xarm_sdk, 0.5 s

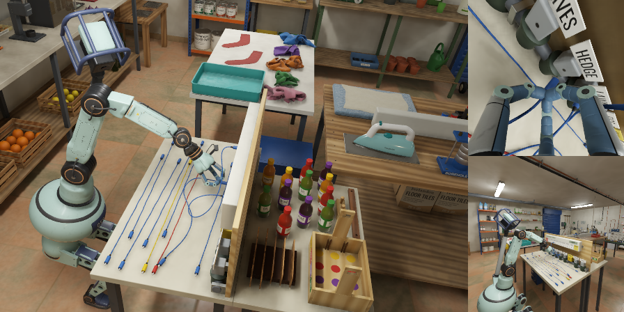R 602 29 79, 67 -6 -74, 30 -89 34, 0, tips 0 -9 133, 5 3 130, -8 6 134. Base. Camera 792 -1214 1165, -9 79 -60, 98 17 8
arm.set_servo_cartesian([602.4, 29.4, 78.6, 155.1, -35.7, 33.5])
arm.set_gripper_position(2)
arm.move_thumb(0.0, -8.9, 133.5)
arm.move_index(4.9, 3.1, 130.2)
arm.move_middle(-7.6, 6.2, 133.7)
base.move(0.0, 0.0, 0.0)

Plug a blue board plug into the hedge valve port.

arm.set_servo_cartesian([617.6, 29.5, 79.7, 154.9, -36.2, 33.6])
arm.set_gripper_position(0)
arm.move_thumb(0.0, 4.2, 123.4)
arm.move_index(-7.1, -3.9, 120.1)
arm.move_middle(9.4, -4.7, 118.7)
base.move(0.2, 0.0, 0.0)
